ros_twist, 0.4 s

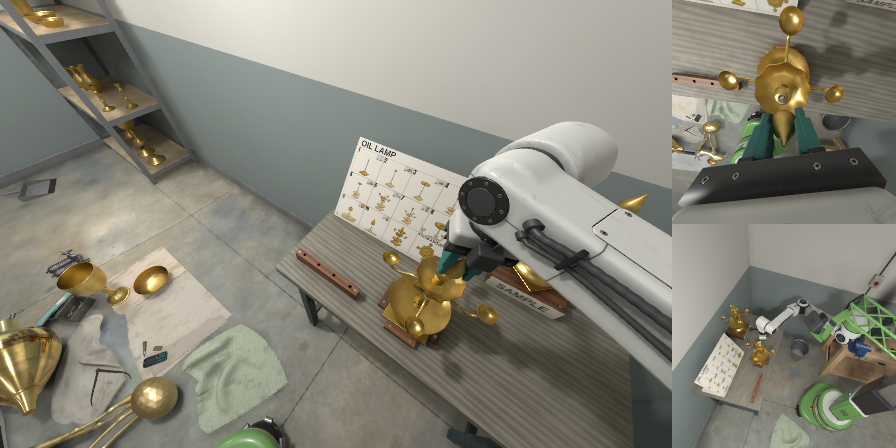R 719 392 310, 0 0 -100, 83 -55 0, 31. Base. Head 75 52. Camera 462 268 678, 16 59 -79, 97 -26 0

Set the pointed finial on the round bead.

twist: {linear: {x: 0.021, y: 0.030, z: -0.016}, angular: {x: 0.00, y: 0.00, z: 0.00}}
gripper: {position: 0.000}
cmd_vel: {linear: {x: 0.000, y: 0.000}, angular: {z: 0.000}}
head: {pan: 0.00, tilt: 0.00}
